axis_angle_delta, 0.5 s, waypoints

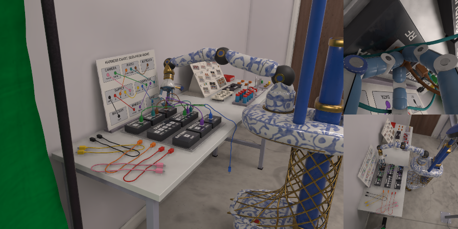R 644 161 867, -24 52 -82, -32 76 57, 5, tips 0 -5 142, 11 4 146, -13 5 146. Base. Camera -192 1474 1375, 49 -80 -34, -85 -52 0

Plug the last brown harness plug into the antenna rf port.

position: 0.0 0.0 -0.4; rotation: -0.91 0.42 0.02 0.3; gripper: 0.6; thumb: 0.0 0.7 -0.5; index: -2.2 -1.0 -1.5; middle: 2.2 -1.0 -1.4
base: 0.0 0.0 0.0
